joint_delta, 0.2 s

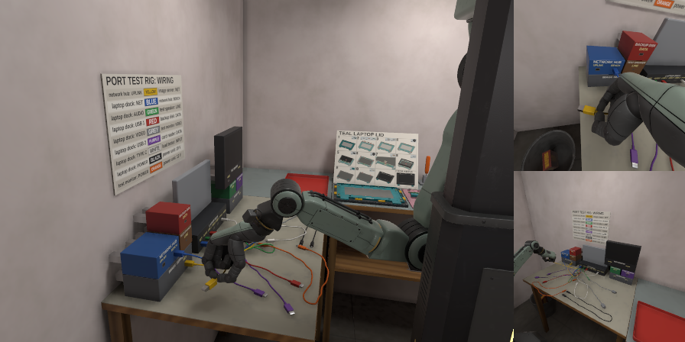R joints -106 10 106 -8 -77 52, -92 564 77, -41 14 -90, 46 89 -7, 0, tips 22 45 128, 25 65 131, 8 53 82, -13 49 74. Torso joints 648. Base. Camera -743 310 545, 94 23 -27, 24 -97 1

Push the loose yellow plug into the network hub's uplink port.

R500500500501500499500t501504498i501496498m500500500r500500500
